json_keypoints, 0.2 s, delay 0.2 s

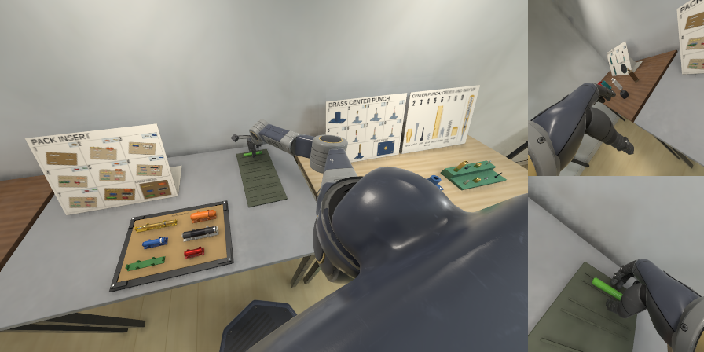R 670 -459 23, 0 0 -100, 90 -43 0, 29, tips 15 25 124, 23 69 125, 6 69 125, -10 40 66, -22 39 59. L 484 425 254, 33 18 -93, -82 -43 -37, 96, tips 15 12 123, 21 -106 124, 4 -106 125, -13 -107 122, -28 -104 102. Base. Head -40 48. Camera 95 -51 625, 51 -43 -74, -64 -77 0
{"right": {"points": [669.8, -459.5, 142.8, 648.1, -448.5, 22.8, 691.9, -469.6, 22.8], "thumb": [14.6, 25.0, 124.2], "index": [23.2, 68.8, 125.2], "middle": [6.3, 68.5, 125.4], "ring": [-10.0, 40.2, 65.8], "little": [-21.6, 39.4, 59.3]}, "left": {"points": [444.6, 404.0, 365.8, 436.4, 400.2, 232.8, 531.6, 450.6, 276.1], "thumb": [15.0, 12.0, 123.1], "index": [21.1, -105.7, 124.2], "middle": [4.0, -106.2, 125.3], "ring": [-12.5, -106.9, 121.5], "little": [-28.1, -104.4, 102.2]}, "base": [0.0, 0.0, 0.000], "head": [-0.697, 0.837]}

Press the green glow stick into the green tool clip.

{"right": {"points": [669.9, -459.6, 142.8, 654.3, -451.5, 22.9, 685.9, -466.7, 22.8], "thumb": [14.7, 32.4, 124.2], "index": [24.0, 60.9, 125.3], "middle": [6.3, 60.0, 125.5], "ring": [-10.0, 40.3, 65.7], "little": [-21.4, 39.4, 59.3]}, "left": {"points": [444.9, 404.0, 365.7, 436.6, 400.2, 232.8, 531.8, 450.6, 276.0]}, "base": [0.1, -0.1, 0.000]}
